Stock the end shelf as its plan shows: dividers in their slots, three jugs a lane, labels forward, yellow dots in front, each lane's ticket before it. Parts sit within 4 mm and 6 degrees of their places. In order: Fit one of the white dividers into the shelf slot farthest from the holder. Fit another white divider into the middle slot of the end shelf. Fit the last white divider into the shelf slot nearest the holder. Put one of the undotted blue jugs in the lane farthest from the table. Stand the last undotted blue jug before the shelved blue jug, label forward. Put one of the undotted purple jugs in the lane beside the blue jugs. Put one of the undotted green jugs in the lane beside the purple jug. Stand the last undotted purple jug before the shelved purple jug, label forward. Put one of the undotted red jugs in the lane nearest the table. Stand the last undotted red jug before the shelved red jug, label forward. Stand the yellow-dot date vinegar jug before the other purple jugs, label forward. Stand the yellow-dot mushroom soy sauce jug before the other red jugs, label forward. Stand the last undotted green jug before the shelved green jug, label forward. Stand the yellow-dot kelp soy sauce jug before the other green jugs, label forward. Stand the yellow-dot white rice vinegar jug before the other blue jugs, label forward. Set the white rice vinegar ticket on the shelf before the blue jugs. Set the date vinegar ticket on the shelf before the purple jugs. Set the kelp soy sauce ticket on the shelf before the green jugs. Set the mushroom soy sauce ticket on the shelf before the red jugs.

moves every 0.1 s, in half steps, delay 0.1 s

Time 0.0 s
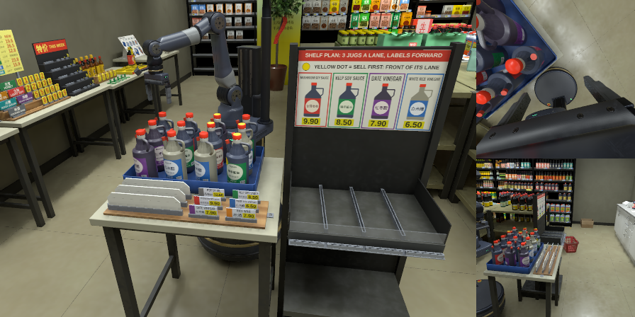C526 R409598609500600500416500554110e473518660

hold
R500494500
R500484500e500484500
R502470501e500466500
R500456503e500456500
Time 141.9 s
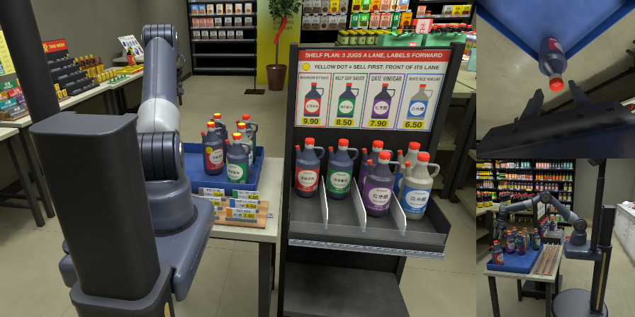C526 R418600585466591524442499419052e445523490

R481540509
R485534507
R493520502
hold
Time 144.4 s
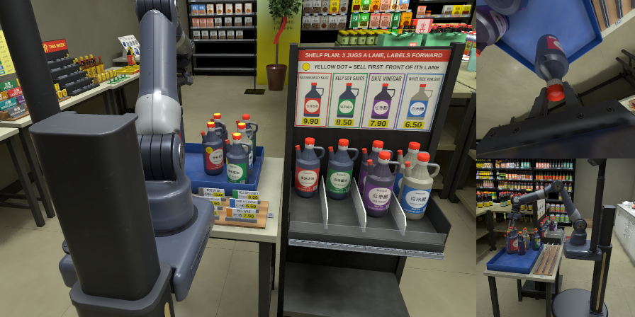C526 R434585553465591522447500415030e453497459

R567492388498494499500
R568494386498494499500
R565492387500494500500
R565494387499494502500
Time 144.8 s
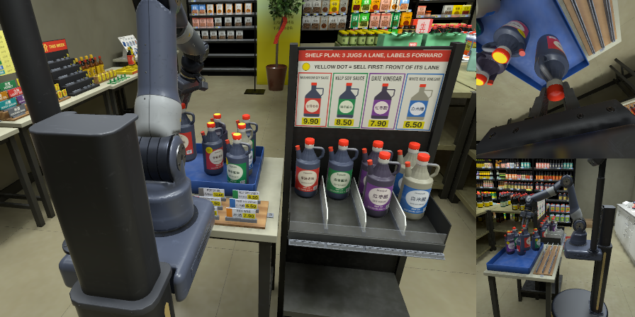C526 R448585529464591520450499414030e456490441

R567494388500494500500
R567494391500494500500
R573494393500494500500
R581496398499494502500
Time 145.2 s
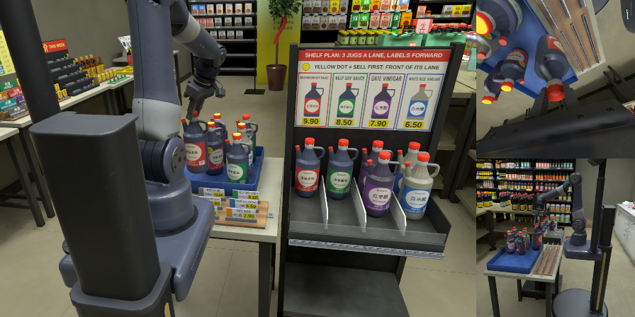C526 R463585505464591519453500412030e455487426

R593496409500494500500
R604496422500494500500
R615498438500494500500
R622500455500494500500
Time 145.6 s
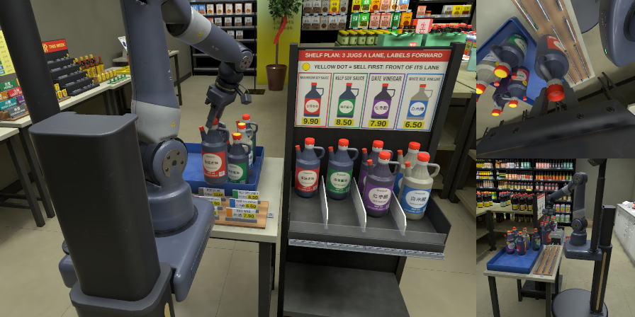C526 R483585486463591517457500410030e457487424

R627500471500494500500
R629500483500494500500
R630500491500496500500
R634502493500496500500
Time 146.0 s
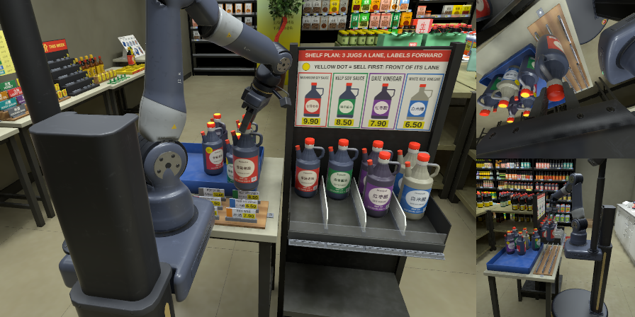C526 R513586480462591516461500408030e473491432

R632502495500496500500
R632502495500496500500
R622500495500496500500
R607500496
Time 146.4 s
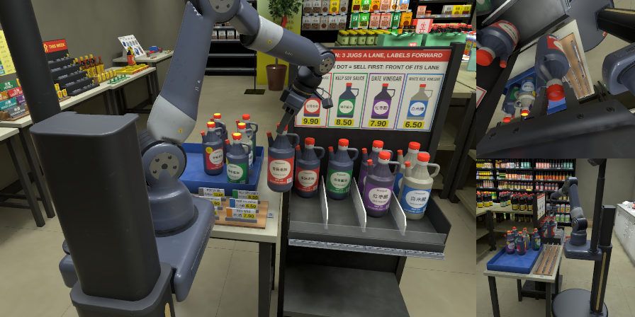C526 R538587479461591514464499407030e493500438

R585498495500498500500
R564498497
R538498498
R516496499
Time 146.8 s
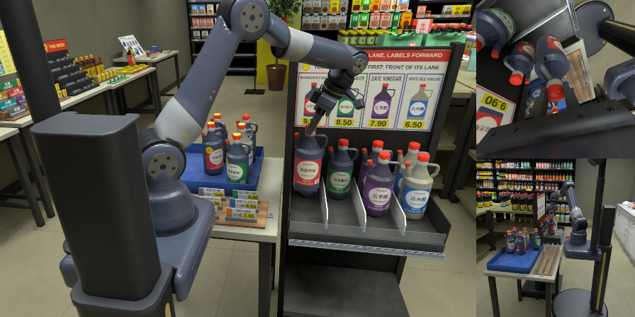C526 R555588478461591514465499406030e504507440

hold
hold
hold
hold
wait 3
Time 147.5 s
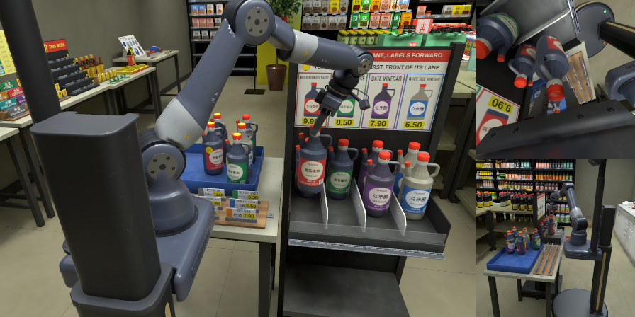C526 R556588478461591514465499406030e504508440

hold
R496494499
hold
R496492499
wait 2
R497514508503498500500
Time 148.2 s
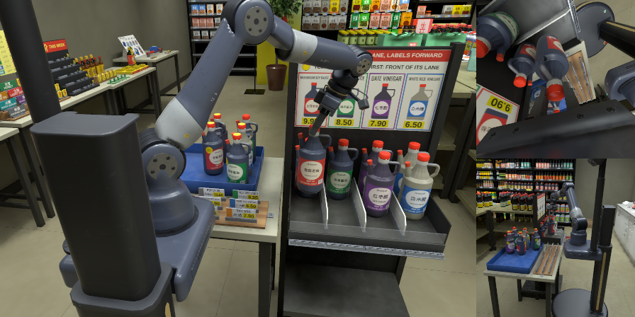C526 R556588478461591514465499406030e504508440

R495534516
R495542516501498498500
R499542512
R499544504
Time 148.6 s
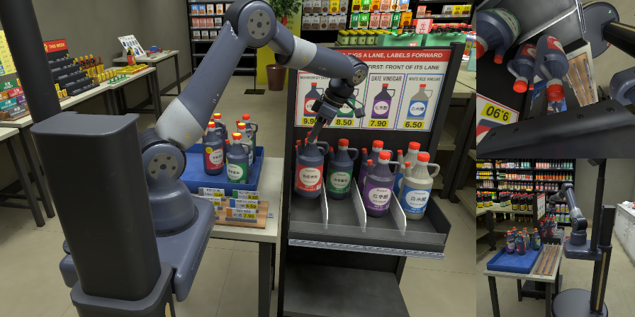C526 R555598482463592514466501406030e506510442

R499544502
R497536500
R497528500
R498518499
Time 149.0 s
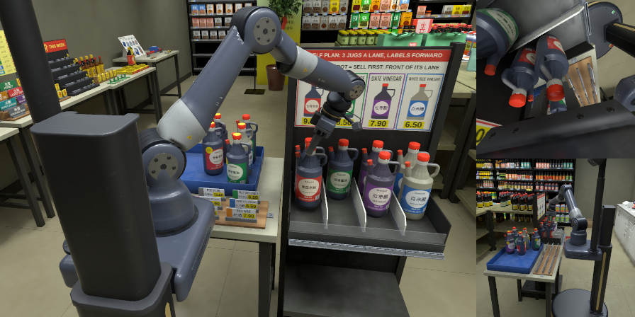C526 R555608482462592514466501406030e509513444

R500512497
R500504497
hold
hold
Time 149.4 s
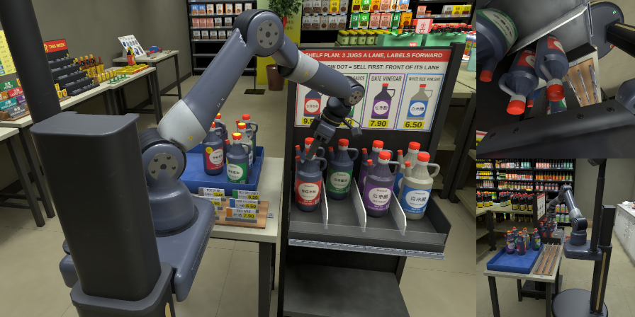C526 R555610482462591514466501406030e510514444

hold
hold
R496500499500500500522
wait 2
R498500499
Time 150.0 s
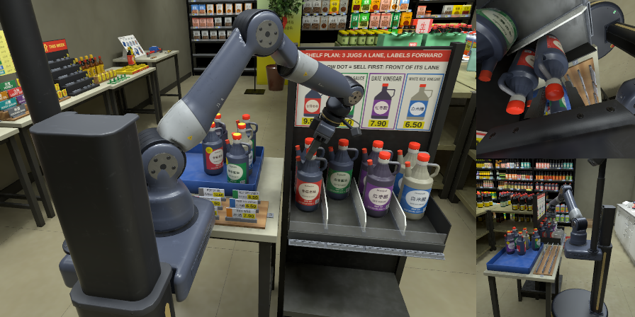C526 R555610482462591514466501406049e510514444

hold
hold
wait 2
R504484498
R515460493
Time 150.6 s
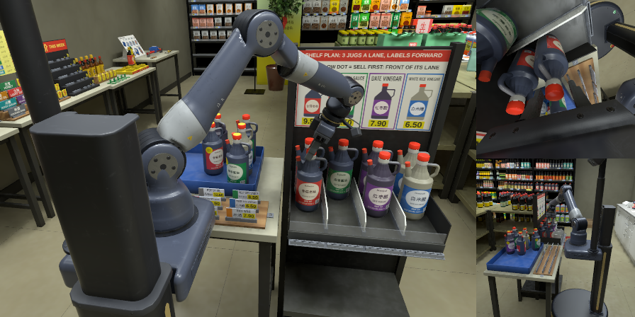C526 R555609482462591514466501406052e510514444

R497446498
R455448511500500497500
R412462525
R390482532498500496500
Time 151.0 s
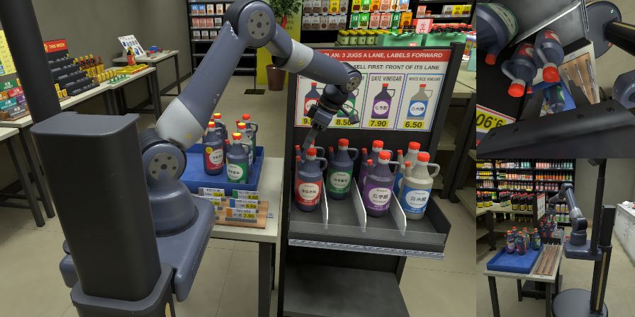C526 R547599485463592514466501406052e501506443

R384494534498500496500
R381498537498500496500
R385498545499500494500
R395498560499500494500
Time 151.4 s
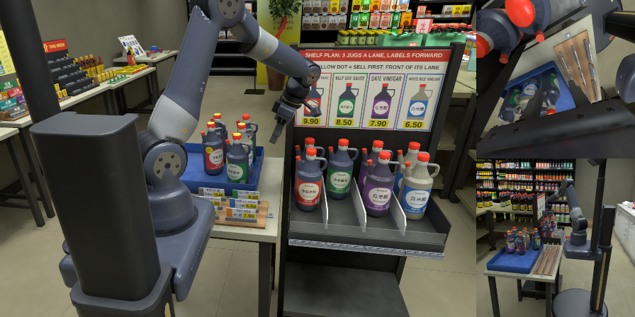C526 R519598495468594513466501406052e485497443

R409498577498500496500
R426498595498500496500
R440500607499500494500
R446500612499500494500
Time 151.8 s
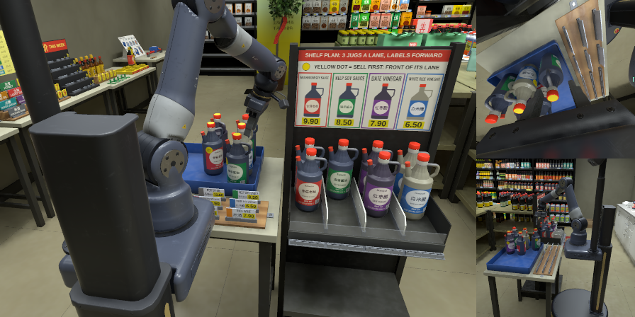C526 R505598513471595511466501406052e477497451

R451500615498500496500
R454500615498500496500
R452500614499500494500
R451500615499500494500
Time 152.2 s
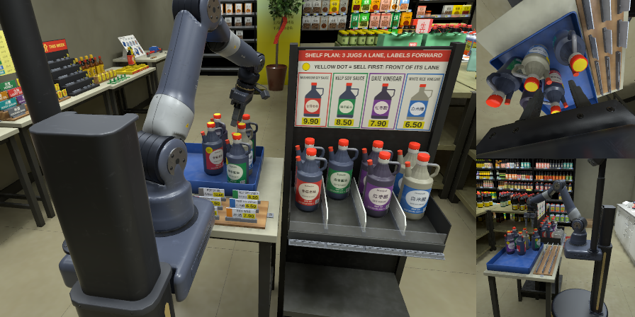C526 R493598538475596509467500406052e474504465

R452498614501502496500
R453500612501502496500
R455500603500500497500
R460500592500500497500
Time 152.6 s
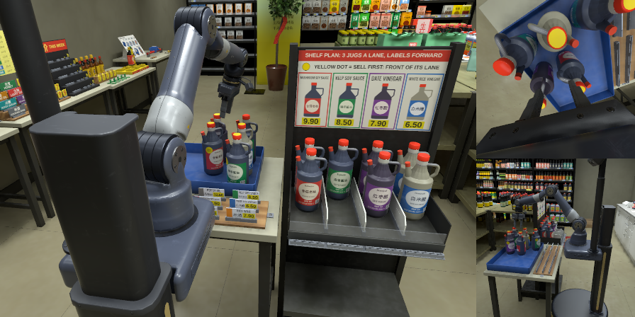C526 R483599562478597507466499406052e471516481

R469498574
R477498552501500498500
R485498531
hold
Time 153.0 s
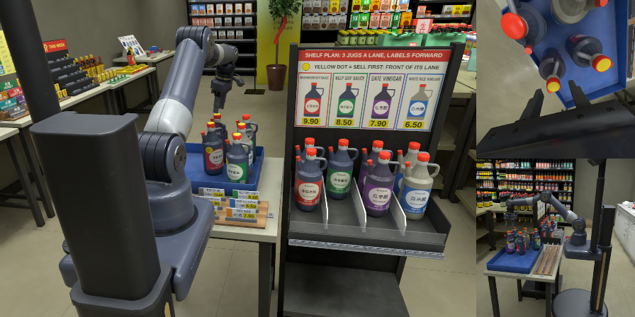C526 R477599575479598507466500406052e469525490

R500498500
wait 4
R501498498
R504498498
hold
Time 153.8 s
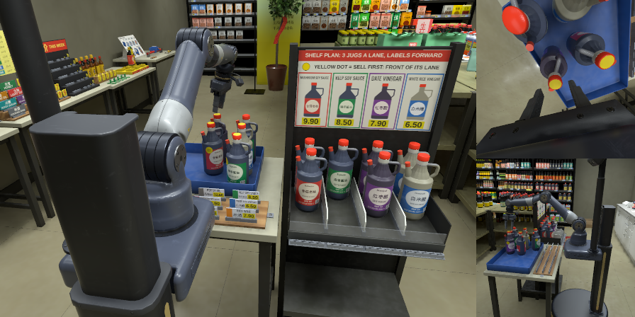C526 R477599575479598507466500406052e469525490

hold
hold
R498520499
R496540499500502500500
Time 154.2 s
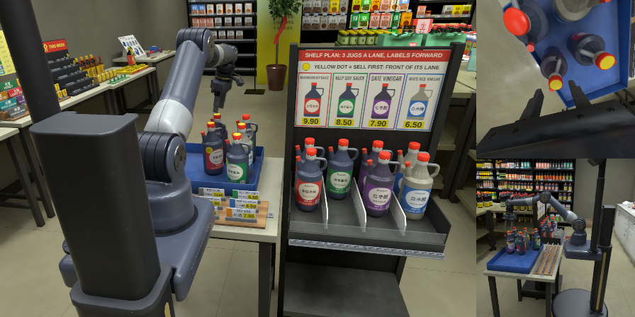C526 R477600575479598508466500406052e469526490

R493546500
R493538500
R496522499
hold
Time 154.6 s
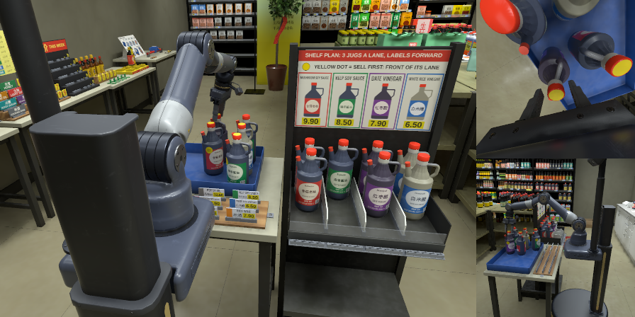C526 R476608576479598507465500406052e469528492

hold
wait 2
R501498498500500500460
R500500497500500500460
R500500497500500500460
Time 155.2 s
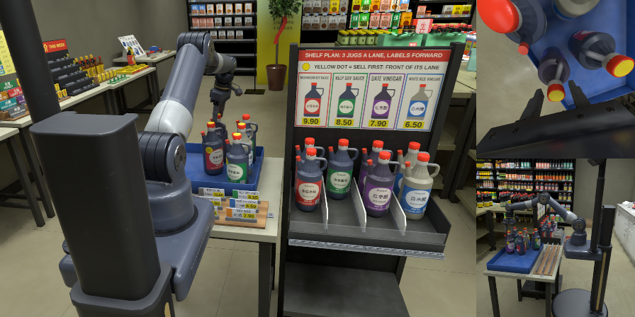C526 R476609576479598507465500406042e469528492

R500498497500500500460
R501498498500500500467
hold
R501482498
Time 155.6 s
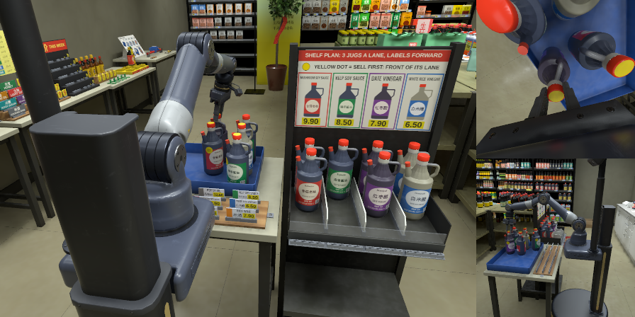C526 R476609576479598507465500406030e469528492

R501454498
R498412499
R496376499
R468390504503496500500
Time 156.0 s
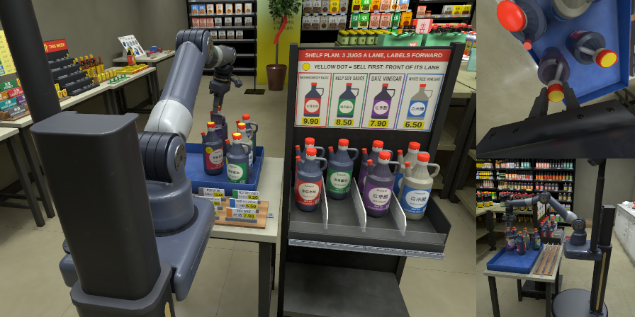C526 R476593575479598506465499406030e468525490

R423432514503494500500
R388472508502494501500
R379486486502494501500
R396490449500494500500
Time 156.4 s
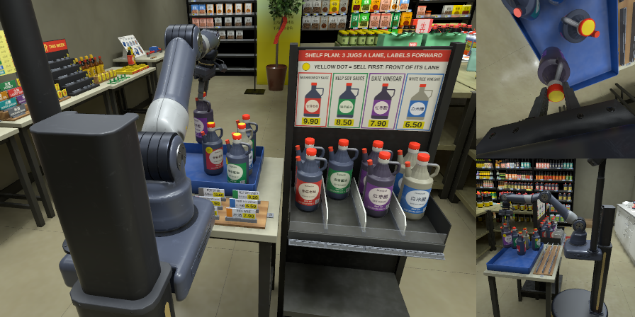C526 R455585576479598507470500405030e458520488

R420492412500492500500
R446492387499492502500
R464492373497492500500
R474492372497492500500
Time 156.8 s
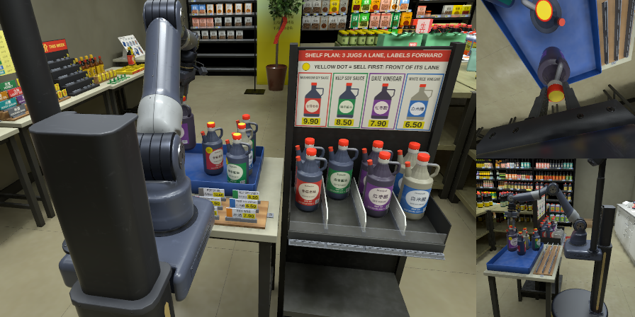C526 R441585555479598506475500403030e452503470

R478494370498492499500
R479494369500490500500
R479492369499490502500
R478492370497490500500
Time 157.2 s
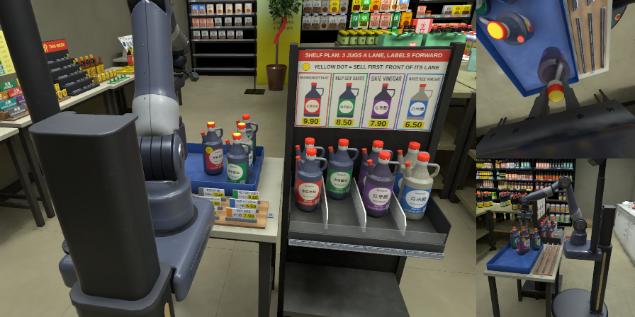C526 R435585527478598505482501402030e450492447

R480494371498490499500
R485494371500490500500
R492492368499490502500
R510494371497490500500
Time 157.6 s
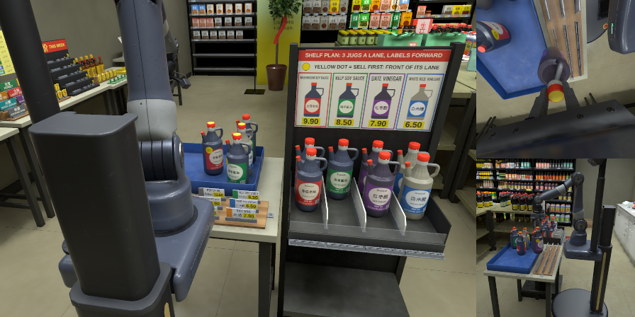C526 R432585499478598503489500401030e450487423

R534494381500490500500
R565494397500490500500
R592494418500490500500
R612494438498490499500
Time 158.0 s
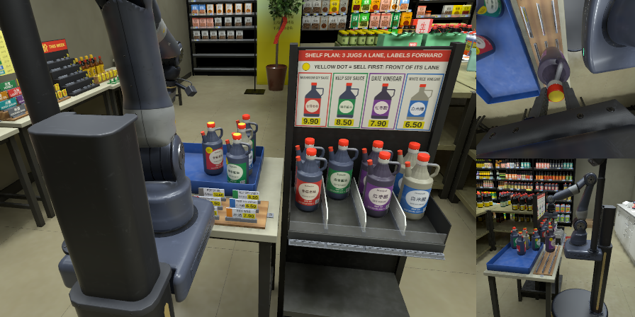C526 R444585476478598501497500400030e449489401

R623494461498490499500
R629494473500490500500
R630494478500490500500
R631494476498490499500
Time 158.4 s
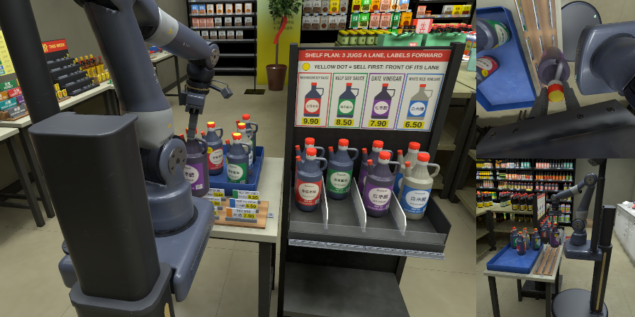C526 R470585469478598500504500400030e443488406

R634494479498490499500
R634496479500490500500
R632496478500490500500
R634494476498490499500
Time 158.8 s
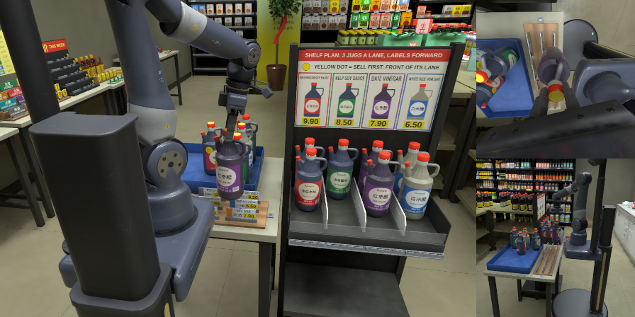C526 R498585464479598498511501401030e452487419

R631494476498490499500
R632494478500490500500
R634494476500490500500
R632496475500492500500
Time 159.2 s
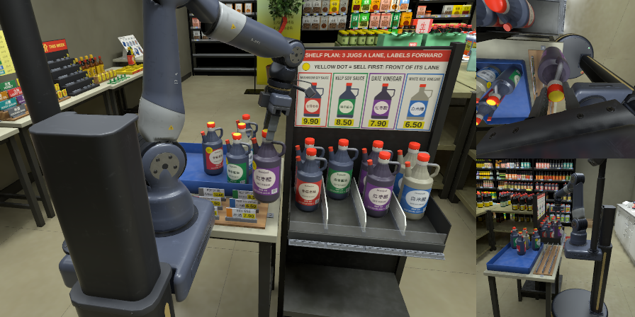C526 R526584459479598496519500402030e470490427

R631496476500492500500
R631496476498492499500
R632496475498492499500
R630496474501494498500
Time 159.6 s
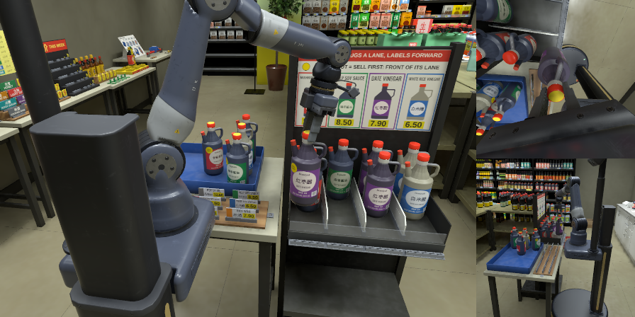C526 R554585454479598494525500403030e491497431

R629496475501494498500
R618496477500494500500
R603496481500496500500
R581494484500496497500
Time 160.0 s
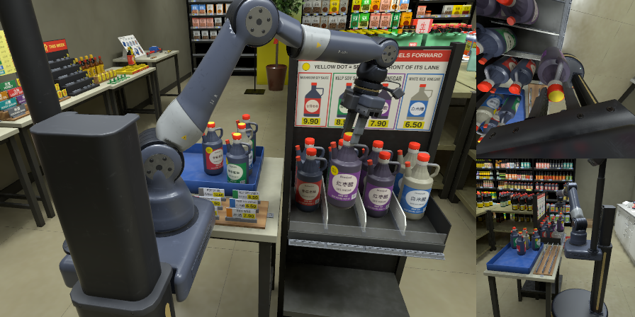C526 R579585449479598494529501404030e511511433

R555494488
R532494494
R512494497
hold
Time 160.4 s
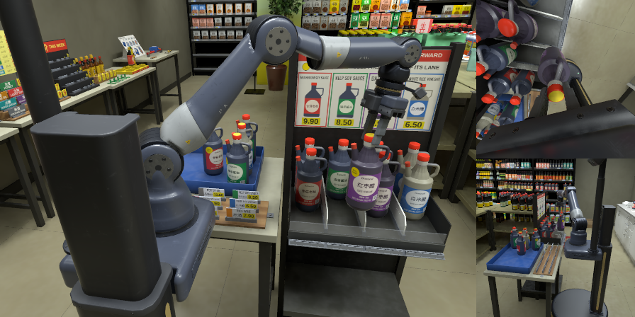C526 R588585448481598494530500405030e517517433

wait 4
R497494500
hold
hold
hold
B498496500
B491486500
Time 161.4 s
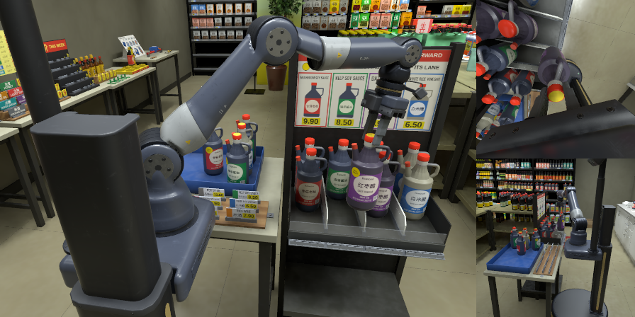C526 R588585447481598494530500405030e517517432

R498494499 B483473501
B477463501
B476460501
B479466500
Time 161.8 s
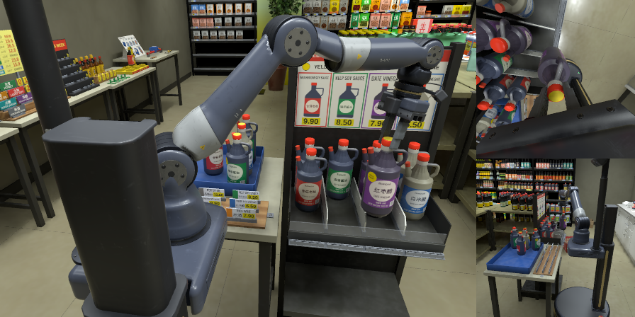C526 R600585436481598494530500405030e529517421

B487478500
hold
hold
hold
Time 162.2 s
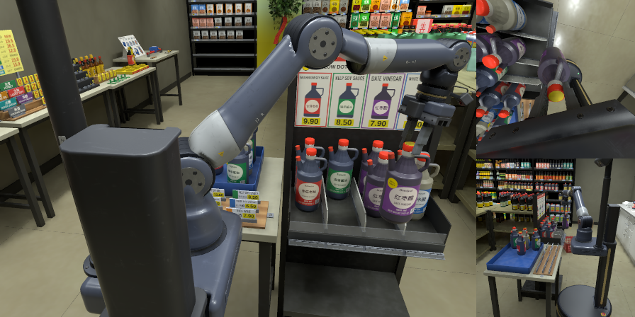C526 R605585433481598494530500405030e534517417

hold
hold
R500494497
hold
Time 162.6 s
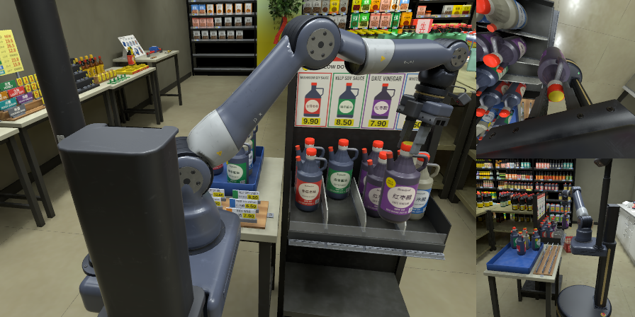C526 R605585432481598494530500405030e534517417

hold
R503498517
R506502536500498500500
R507506547500496500500
R507504547500496500500
